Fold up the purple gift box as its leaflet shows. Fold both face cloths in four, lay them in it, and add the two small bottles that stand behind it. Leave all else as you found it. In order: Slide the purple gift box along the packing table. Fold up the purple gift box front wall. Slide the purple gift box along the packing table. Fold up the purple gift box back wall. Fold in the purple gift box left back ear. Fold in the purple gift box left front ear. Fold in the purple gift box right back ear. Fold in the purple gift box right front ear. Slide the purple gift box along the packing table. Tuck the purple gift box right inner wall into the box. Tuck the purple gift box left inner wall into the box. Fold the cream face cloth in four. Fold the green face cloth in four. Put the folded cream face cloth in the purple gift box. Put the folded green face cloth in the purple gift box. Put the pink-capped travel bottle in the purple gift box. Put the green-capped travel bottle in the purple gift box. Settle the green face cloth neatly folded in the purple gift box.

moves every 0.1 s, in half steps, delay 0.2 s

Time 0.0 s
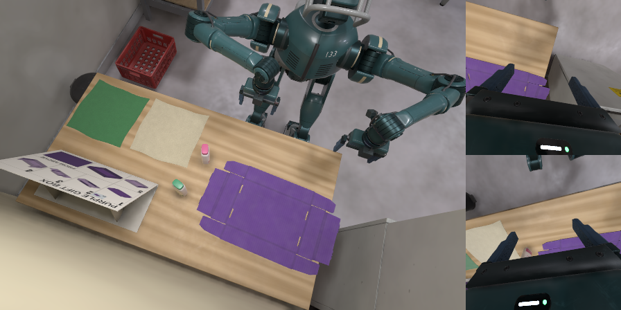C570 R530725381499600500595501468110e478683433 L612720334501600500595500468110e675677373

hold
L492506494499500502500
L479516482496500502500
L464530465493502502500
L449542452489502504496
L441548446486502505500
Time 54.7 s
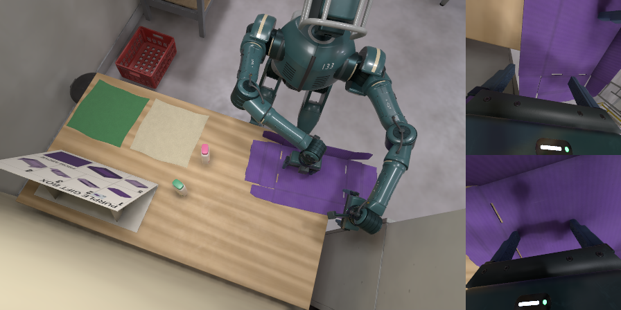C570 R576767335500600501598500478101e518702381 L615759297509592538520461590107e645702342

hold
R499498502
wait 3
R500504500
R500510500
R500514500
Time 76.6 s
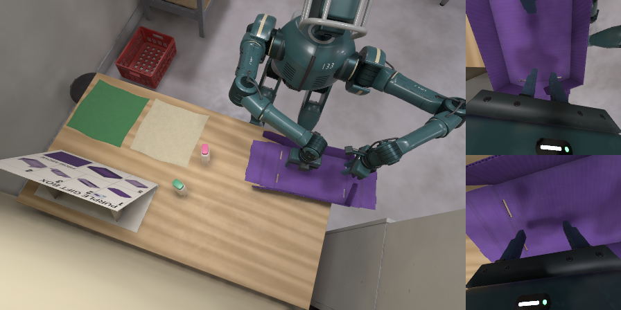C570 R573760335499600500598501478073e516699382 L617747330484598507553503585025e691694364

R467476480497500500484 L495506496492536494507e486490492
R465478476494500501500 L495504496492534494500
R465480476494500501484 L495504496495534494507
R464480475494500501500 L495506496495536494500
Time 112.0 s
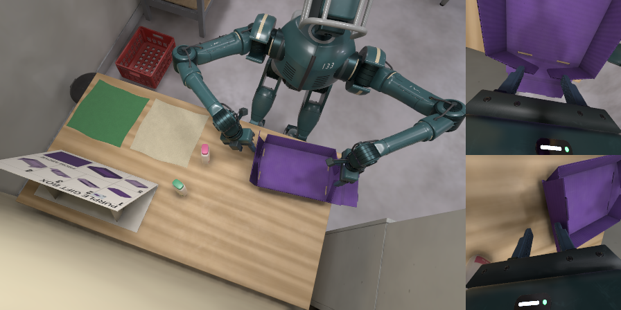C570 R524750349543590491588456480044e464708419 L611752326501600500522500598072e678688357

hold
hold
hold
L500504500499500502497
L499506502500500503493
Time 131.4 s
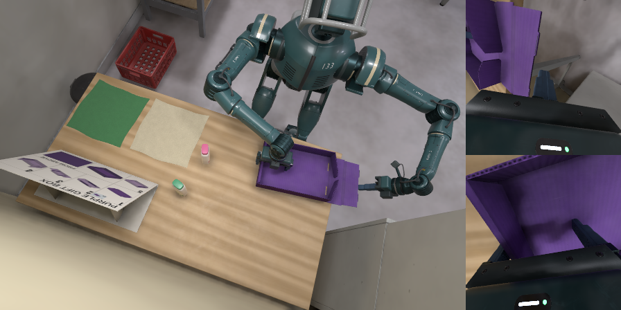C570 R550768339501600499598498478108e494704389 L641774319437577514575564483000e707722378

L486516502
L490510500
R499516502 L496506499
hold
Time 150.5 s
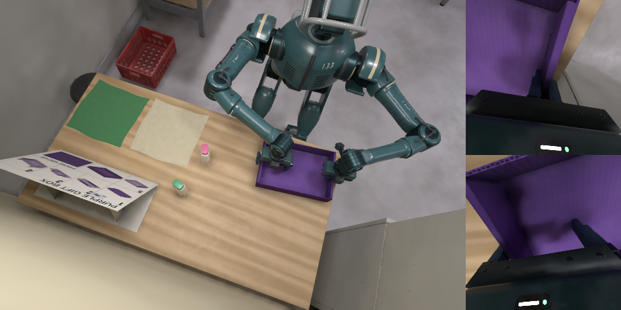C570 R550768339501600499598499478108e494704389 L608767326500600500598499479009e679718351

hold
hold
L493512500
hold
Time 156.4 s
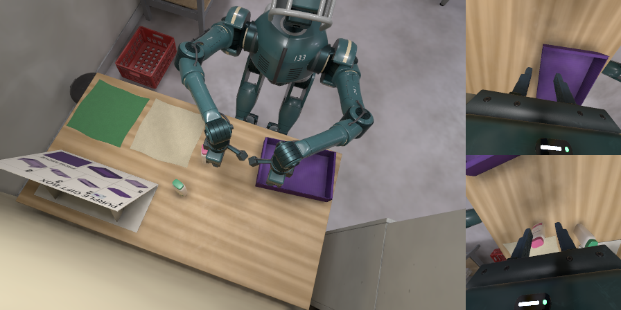C570 R493730333500600501471501404046e471686403 L541730317500600500530500596044e606695353

B501461500
B500461500
B500460500
B501459500
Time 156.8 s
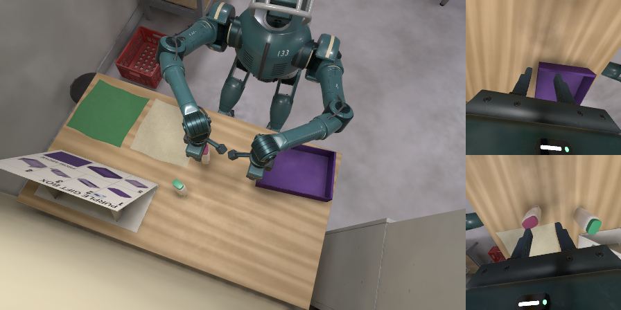C570 R478730338500600501471501404046e456686407 L526730322500600500530500596044e591695358

B501459500
B501460500
B501460500
B501460501
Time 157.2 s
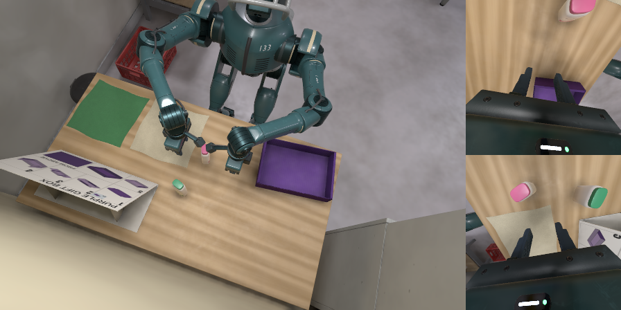C570 R461730344500600501471501404046e440686413 L509730327500600500530500596044e574695363

B500461501
B500463500
B501465500
B501466500
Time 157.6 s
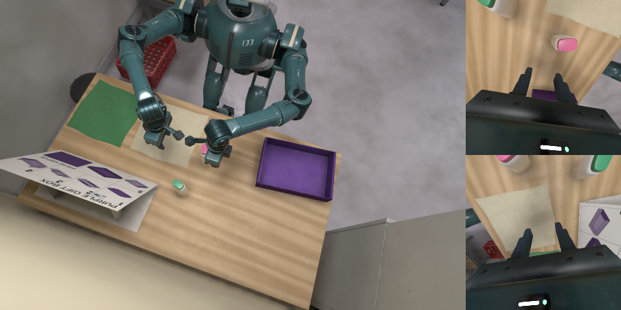C570 R446730349500600501472501404046e424686418 L494730333500600500529500596044e558695368

B501467500
B500469500
B500471500
B500474500
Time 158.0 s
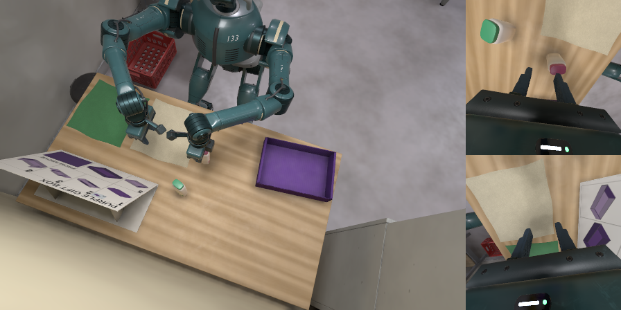C570 R432730353500600501471501404046e410686422 L480730337500600500529500596044e544695373

B501477500
B501479500
B501482500
B500484500
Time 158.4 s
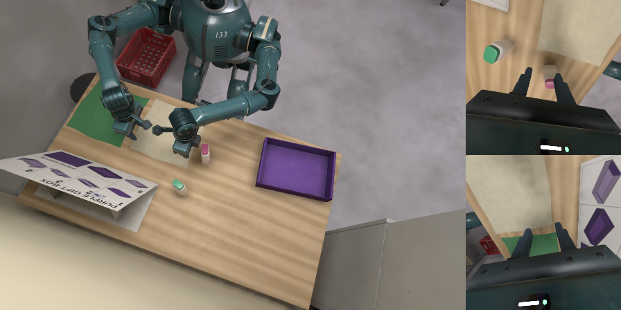C570 R422730357500600501471501404046e399686426 L470730340500600500529500596044e534695376

B500488500
B500491500
B500494500
B500496500
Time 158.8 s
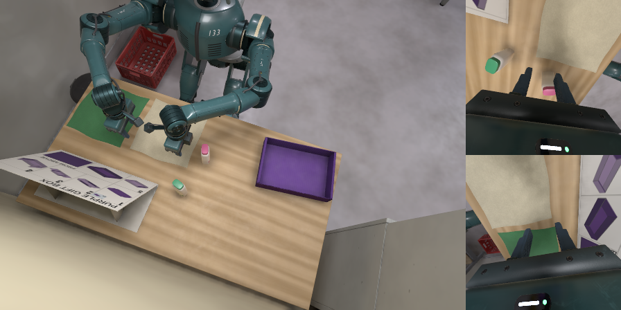C570 R416730359500600501471501404046e392686428 L464730342500600500529500596044e527695379

hold
hold
hold
R499516502500502500500 L498514503500502500500
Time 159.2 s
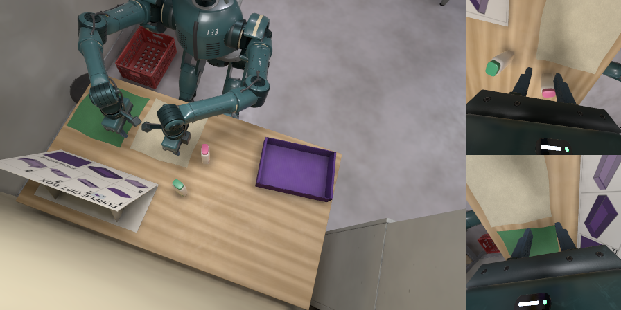C570 R415730359500600501471501404046e390686429 L462730343500600500529500596044e525695379

R496532505500504500500 L494532505
R495554506500504500500 L492554507500504500500
R496566505498504499500 L492564507498504499500
R496574505500504500500 L495572506
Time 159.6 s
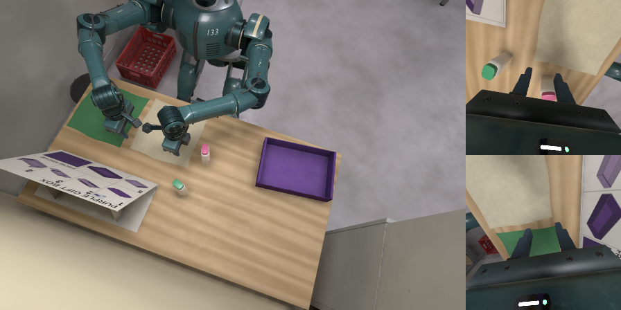C570 R414734359500600501470500405046e389687429 L462735343500600500530500595044e526696379

R498574503500504500500 L496572505
R502576501 L499572502
R500574500 L498570499
R500566500 L497564500499502502500
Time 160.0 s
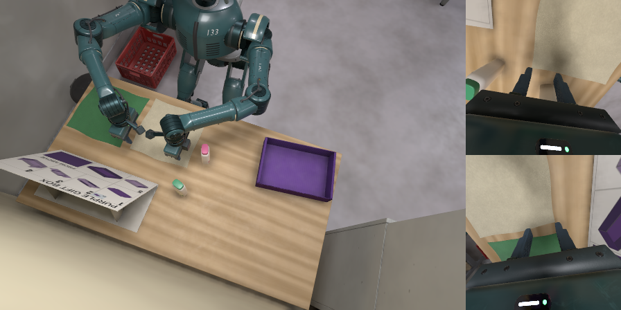C570 R414752360500600499468500405046e383695429 L461752344500600500532500595044e528705376

R500558500 L499556502
R500544500 L500542500
R499532502 L500530500
R499516502
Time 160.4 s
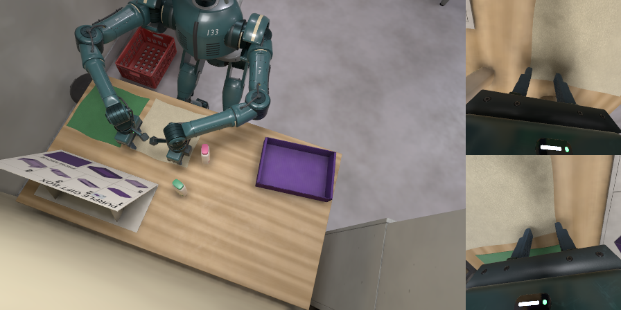C570 R414764360501600499468500405046e382700428 L461765344500600501532499595044e529711376

R500506500
L500498500
hold
R499502502
R496504505503498502500 L502502501499498502500
R494508508503494502500 L504504501499494502500
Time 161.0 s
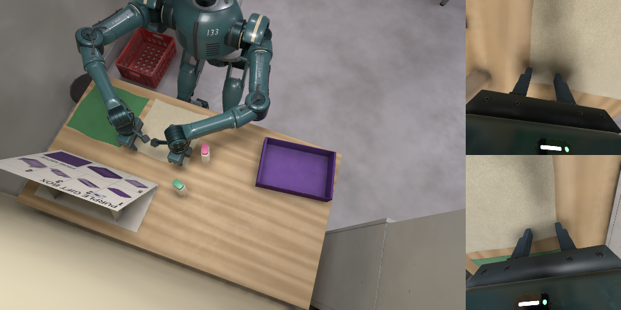C570 R414766360501600499468499405046e382701428 L461766344500600500532500595044e529712376

R495506506 L503504500
R496502502502498501500
hold
R500500500
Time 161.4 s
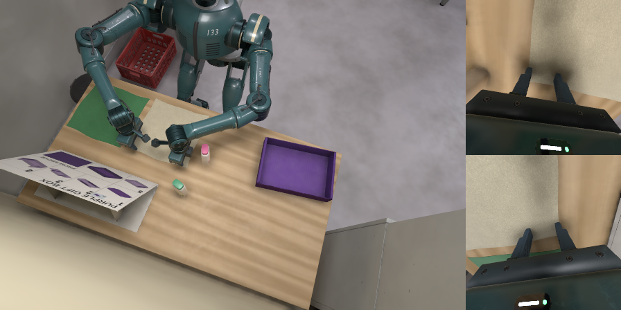C570 R413767362500600500471500404046e381702428 L461767345500600500529500596044e530712376

hold
R502502501 L500504500
R500506500 L500506500
R500508500 L500508500
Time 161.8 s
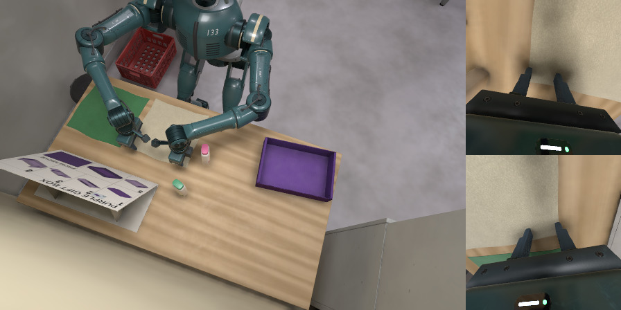C570 R413767362499600501471501404046e382702428 L461767345500600500530500596044e530712376

R500508500 L500506500
R500508500500500500497 L500508500
hold
hold
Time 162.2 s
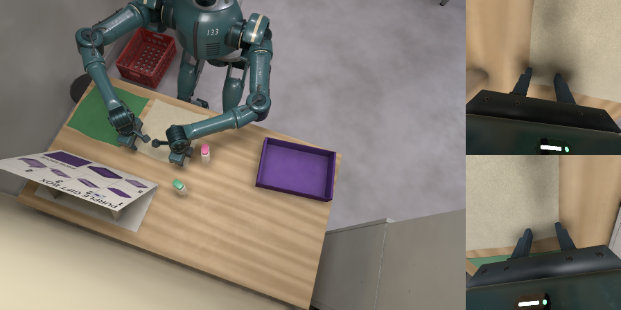C570 R413768362499600500471500404045e382702428 L461768345499600500530501596044e530713376

hold
hold
R500508500502500501496 L500508500500500500495
hold
hold
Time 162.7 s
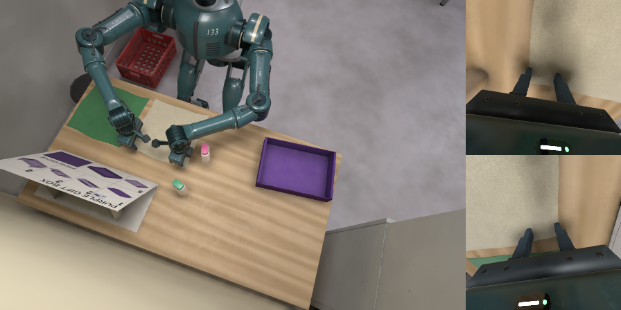C570 R413768362499600500471500404040e382702428 L461768345500600500530500596044e530713376

L501508498
R500508500501500498494 L501508498500500500494
hold
hold
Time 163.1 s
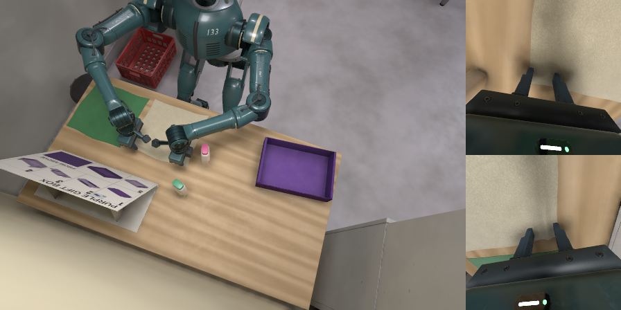C570 R413768362499600501470500404034e382702428 L461768345500600500530500595033e530713376

hold
R499508502500500500496 L501508498500500500496
hold
hold
hold
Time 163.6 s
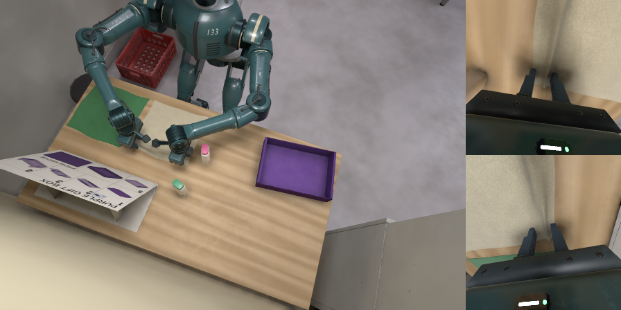C570 R413768362499600500470500404030e381702428 L461768345500600500530500595030e530713376

R498508499503500500494 L500508497500500500494
hold
hold
hold
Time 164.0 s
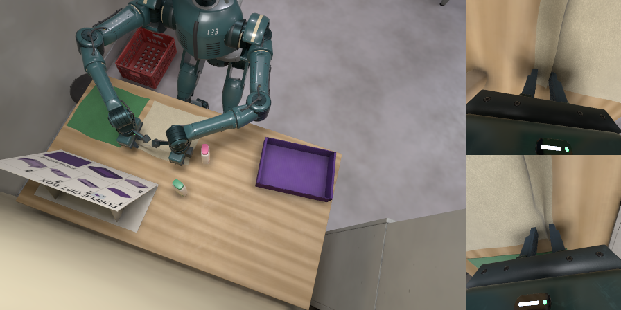C570 R413768362500600501470501405024e382703428 L461768345499600500530500595024e530713376

R499510502500500500496 L501508498500500500495
hold
R499508502
hold
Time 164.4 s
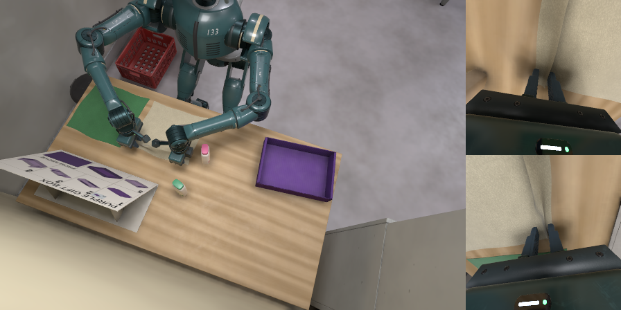C570 R413768362500600500470500405020e382702428 L461768345499600500530500595019e530713376

R500508500502500501494 L501508498500498500495
hold
hold
hold
R499508502501498498493 L500508500500500500493
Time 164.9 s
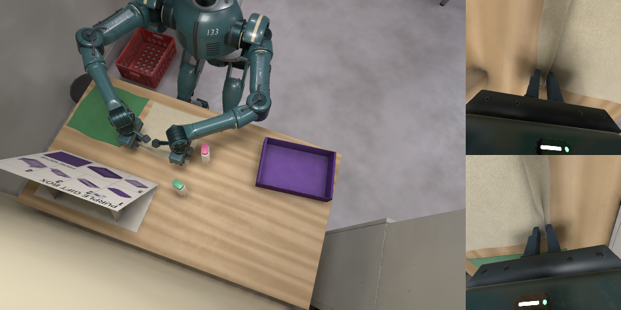C570 R413768362499600501470500405014e382702428 L461768345499600500529500596014e530713376

R499508502501498498493 L500508500500500500493
hold
hold
hold
hold
hold
hold
R499510502
hold
hold
R499508502
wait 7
R498510499
hold
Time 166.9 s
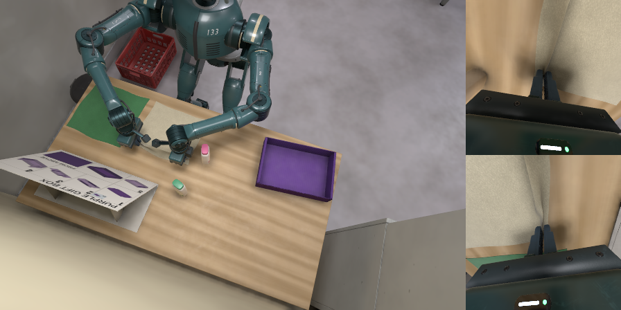C570 R413768362500600500471500404005e381702428 L461768345499600500529501596006e530713375

R499508502502500501495 L500508497500500500495
hold
hold
hold
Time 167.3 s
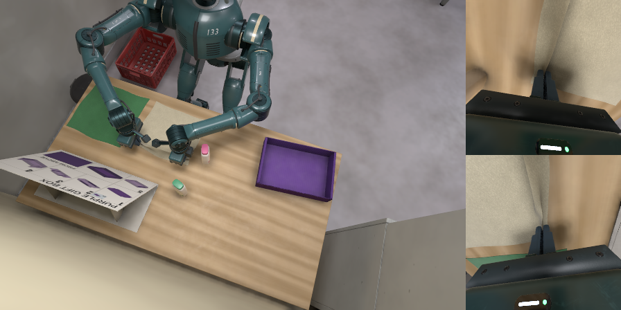C570 R413768362499600501471500404002e382702428 L461768345499600500529501596002e530713376

hold
L501510498
hold
R498510499 L501508498
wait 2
R501502506500500500500 L503502502
R503492510 L504494508500502497500
